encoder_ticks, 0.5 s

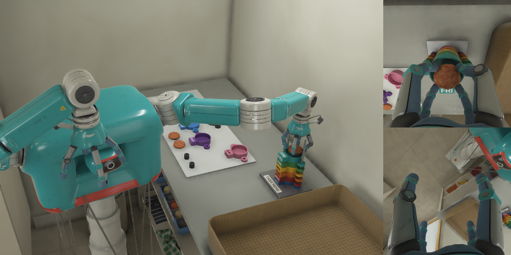R joints 113 40 -52 90 120 -116 -2, 346 -78 1313, 0 0 -100, 0 100 0, 126, tips 0 -73 123, 72 0 123, 0 72 123, -72 0 123. L joints 97 46 115 88 -105 -78 105, 225 709 1031, -1 0 -100, 80 60 -1, 48, tips 0 31 123, 31 0 123, 0 -31 123, -31 0 123. Torso joints 491. Base. Camera 1149 -239 1925, -74 40 -54, 47 88 0
3334,2501,1457,3077,3415,730,2022,126,0,-73,123,72,0,123,0,72,123,-72,0,123,3155,2574,3358,3053,855,1161,3245,48,0,31,123,31,0,123,0,-31,123,-31,0,123,491,0,0,2048

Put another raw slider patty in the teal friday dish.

3334,2501,1457,3077,3415,730,2022,126,0,-73,123,72,0,123,0,72,123,-72,0,123,3149,2573,3365,3054,860,1166,3243,34,0,30,122,30,1,122,0,-30,123,-30,1,122,491,0,0,2048
